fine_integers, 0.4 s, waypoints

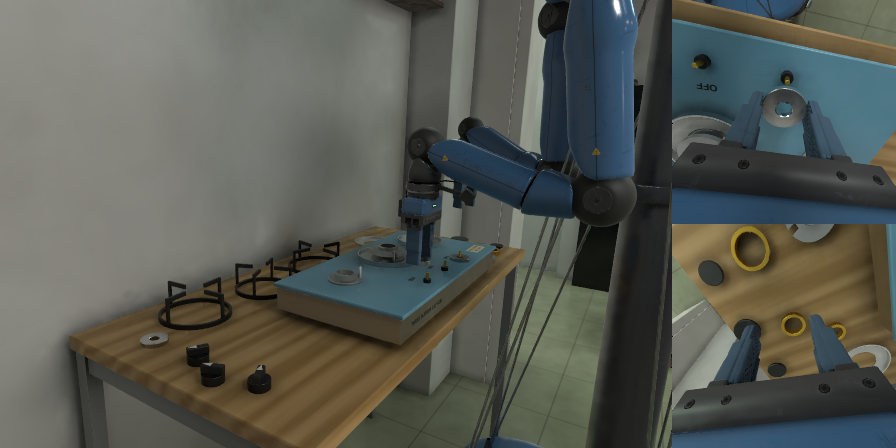R 293 -389 151, 2 0 -100, 45 89 1, 57. L 319 157 124, 0 1 -100, 20 98 1, 46. Base. Camera 143 1095 394, 35 -91 -22, -93 -36 2
29335,-38937,15079,7243,30415,29,5654,31928,15656,12368,3206,31247,99,4601,0,0,0

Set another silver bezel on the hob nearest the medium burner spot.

29335,-38941,15064,7242,30405,-56,5654,31360,15778,11831,3216,31236,62,3718,0,4,0
